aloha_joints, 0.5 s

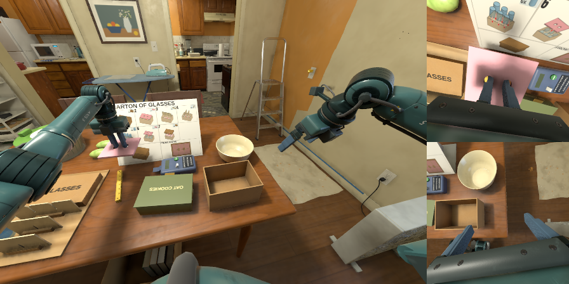R joints 72 79 -52 121 -94 88 28, 431 -335 1008, 41 9 -91, 22 -97 1, 110. L joints 80 17 -42 32 -134 104 6, 643 288 917, 0 0 -100, 0 -100 0, 20. Torso joints 329. Base. Head -9 36. Camera 116 -14 1273, 80 -13 -58, -16 -99 0
[1.402, 0.289, -0.733, 0.559, -2.341, 1.812, 0.105, 0.18, 1.263, 1.377, -0.900, 2.117, -1.641, 1.536, 0.487, 1.00, 0.329, 0.000, 0.000, 0.000, -0.165, 0.623]

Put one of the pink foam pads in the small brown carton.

[1.281, 0.363, -0.767, 0.953, -2.244, 1.899, 0.360, 0.16, 1.199, 1.386, -0.936, 2.115, -1.694, 1.453, 0.477, 0.58, 0.329, 0.000, 0.000, 0.000, -0.165, 0.623]
